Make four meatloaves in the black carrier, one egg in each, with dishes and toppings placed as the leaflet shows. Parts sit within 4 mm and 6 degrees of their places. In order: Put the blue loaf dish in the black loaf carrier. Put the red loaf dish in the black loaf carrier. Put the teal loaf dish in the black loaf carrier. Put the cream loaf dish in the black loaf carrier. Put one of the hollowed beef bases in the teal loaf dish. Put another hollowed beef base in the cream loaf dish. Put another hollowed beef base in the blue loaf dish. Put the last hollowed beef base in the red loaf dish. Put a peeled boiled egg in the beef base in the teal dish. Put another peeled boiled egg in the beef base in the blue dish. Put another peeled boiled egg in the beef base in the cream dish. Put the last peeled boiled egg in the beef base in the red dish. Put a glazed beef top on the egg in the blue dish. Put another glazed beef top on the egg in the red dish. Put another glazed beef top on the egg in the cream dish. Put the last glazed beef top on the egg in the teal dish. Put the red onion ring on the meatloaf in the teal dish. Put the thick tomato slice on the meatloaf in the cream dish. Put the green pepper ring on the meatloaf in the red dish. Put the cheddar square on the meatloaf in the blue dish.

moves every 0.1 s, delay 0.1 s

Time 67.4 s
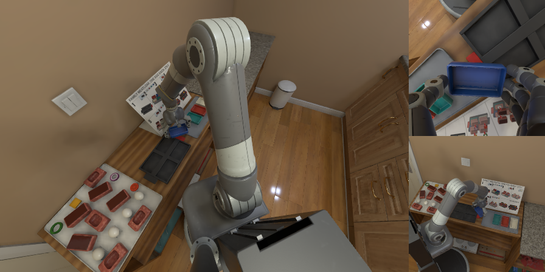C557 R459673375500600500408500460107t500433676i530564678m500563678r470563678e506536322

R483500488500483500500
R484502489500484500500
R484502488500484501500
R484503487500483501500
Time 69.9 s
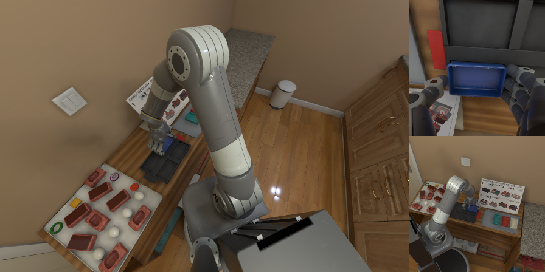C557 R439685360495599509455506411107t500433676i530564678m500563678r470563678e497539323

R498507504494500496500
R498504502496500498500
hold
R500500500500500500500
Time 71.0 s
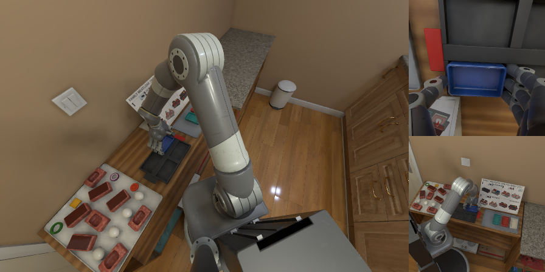C557 R439688361500600500456500410110t500431676i530564678m500564678r470564678e496544329

Rt500496500i500505500m500505500r500505500
Rt500496500r500505500
R501501500t500498500i500503500m500503500
hold
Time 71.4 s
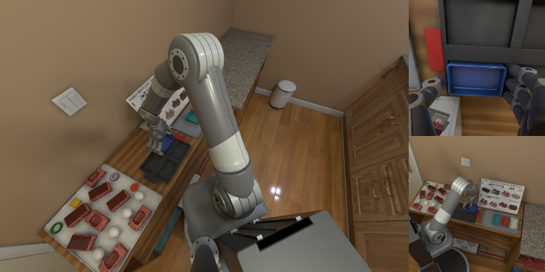C557 R439688361500600500456500410118t500428676i530569678m500569678r470569678e496544329

hold
R500500500
hold
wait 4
R500493500
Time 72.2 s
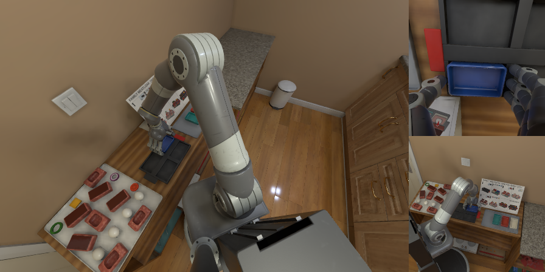C557 R439688361500600500456500410119t500428676i530570678m500570678r470570678e496544329

R501486501500501500500
R505481506500504500500
R509480513500508500500
R514483520500512500500
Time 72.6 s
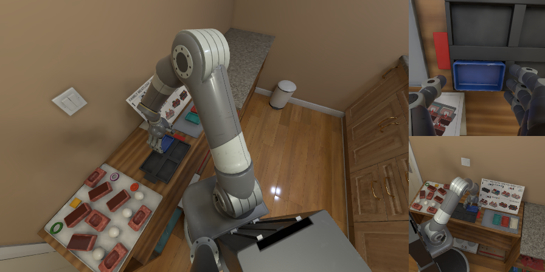C557 R440681363500600500452500412119t500428676i530570678m500570678r470570678e498542327

R518486525500515500500
R520489527500517500500
R521492528500518500500
R521494529500518500500
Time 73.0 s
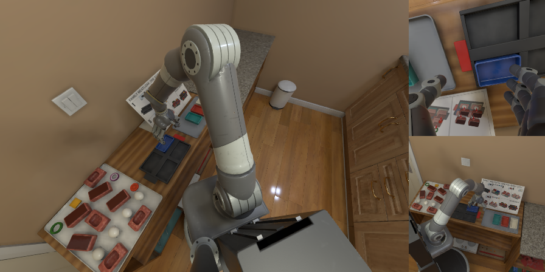C557 R449675374500600500432500426119t500428676i530570678m500570678r470570678e503539326

R521495529500518499500
R521496530500518499500
R521497529500518500500
R521498528500518500500
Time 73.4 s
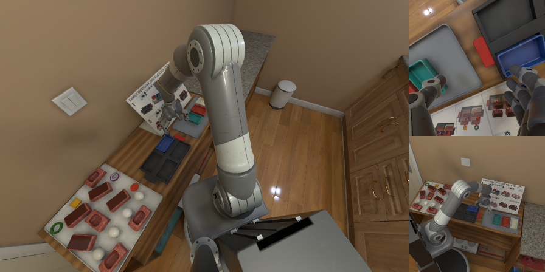C557 R458673387500600500414500448119t500428676i530570678m500570678r470570678e506540329

R521498529500518500500
R520499529500517500500
R521500529500517500500
R522501529501518500500
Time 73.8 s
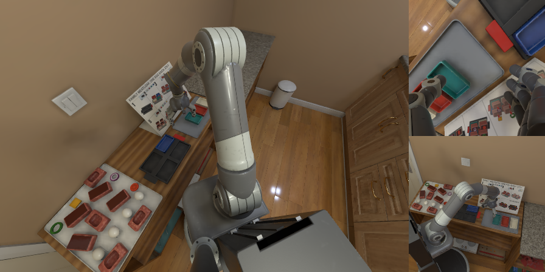C557 R467673400500600499403500474119t500428676i530570678m500570678r470570678e508543333

R521501528501518500500
R521502528500518500500
R521503529500518500500
R521505529501518500500e498512513
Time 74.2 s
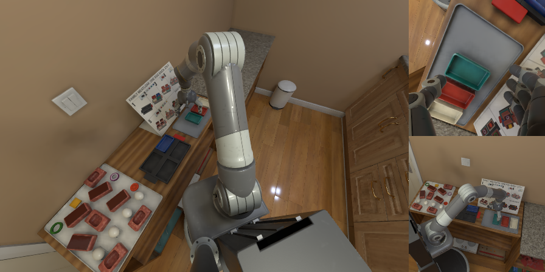C557 R477673413500600500400500502119t500428676i530570678m500570678r470570678e510547338

R520505529501517500500
R519506526500516500500
R519508524500515500500
R515509521501513500500
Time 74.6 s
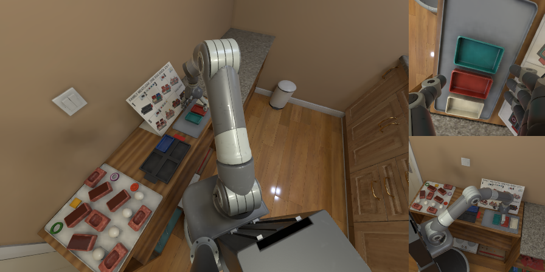C557 R486676425500600499404500529119t500428676i530570678m500570678r470570678e510553345

R511510517501510500500
R508511511501507500500
R505510506501504500500
R502505503
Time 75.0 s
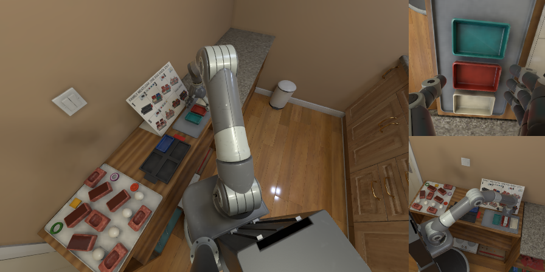C557 R490680431500600500409500541119t500428676i530570678m500570678r470570678e511559350

hold
hold
R501504501500501500500t500498500i500502500m500503500r500502500
R502509501499502500500
R502513501i500502500m500502500r500502500
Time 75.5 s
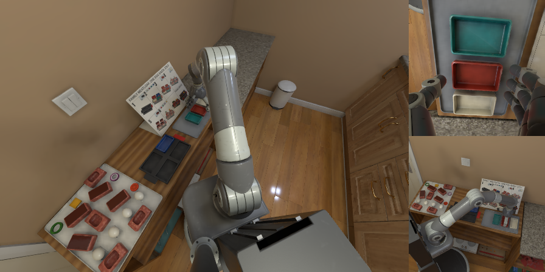C557 R491682432500600500410500543119t500427676i530570678m500570678r470570678e511561351

R501513501
R500509500
R500506500
hold
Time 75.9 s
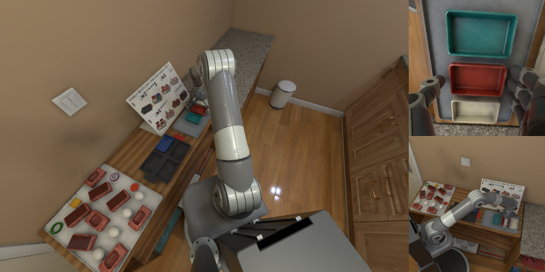C557 R491688432500600499410500544123t500426676i530572678m500572678r470572678e510564353

hold
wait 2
Rt500506500i500495500m500496500r500495500
hold
Ri500495500m500495500
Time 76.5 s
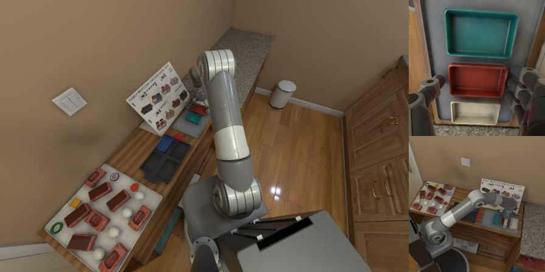C557 R491688432500600500410500544122t500427676i530571678m500572678r470571678e510564353

Ri500495500m500495500r500495500
Ri500495500m500495500r500495500
Rt500502500i500495500m500495500r500495500
Rt500498500i500499500m500495500r500495500
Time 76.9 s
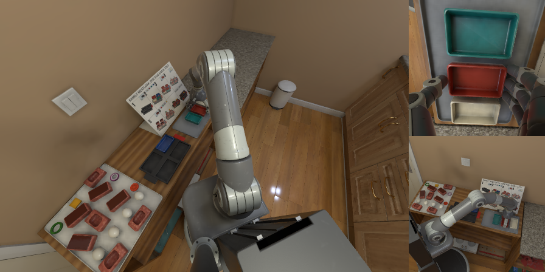C557 R491688432500600500410500544111t500431676i530565678m500565678r470564678e510564353

Rm500495500r500501500
Rt500504500i500498500m500499500r500499500
Rt500510501i500496500m500499500r500498500
Rt500513501i500494500m500497500r500494500
hold
R500497500t500512501i500493501m500493501r500493501
